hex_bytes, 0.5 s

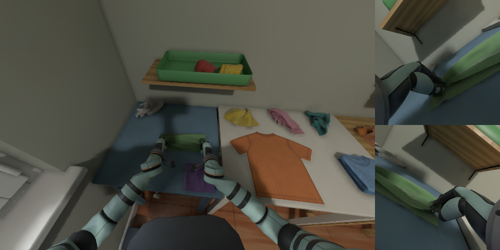R 81 596 353, -17 83 53, 16 -51 85, 0, tips 13 40 101, 20 45 105, 4 45 104. L -115 594 374, 13 84 52, 10 51 -85, 0, tips 12 -35 105, 19 -40 105, 3 -39 105. Base. Head -3 41. Camera 1353, 1 76 65, 100 -1 0

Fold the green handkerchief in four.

7FD7D47C087E7C2822D117DF68887D8009048577FC8B383581082F7C67857BE7F2F707E095087480E6DA84E7FA72D82B800800800800800
